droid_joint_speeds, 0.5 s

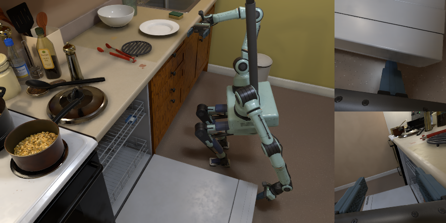R joints -5 -27 -11 118 67 74 80, 259 -113 959, 31 95 -7, 94 -32 -12, 94. L joints 111 112 -8 42 73 64 -7, -237 421 97, 59 -2 -81, -18 -98 -10, 0. Torso joints 18. Camera 223 1426 1640, 11 -75 -65, -99 -14 0

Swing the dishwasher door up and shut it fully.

[0.00, 0.00, 0.00, 0.00, 0.00, 0.00, 0.00, 0.00, -0.04, 0.09, 0.04, -0.10, 0.02, -0.05, 0.01, 1.00, 0.000]
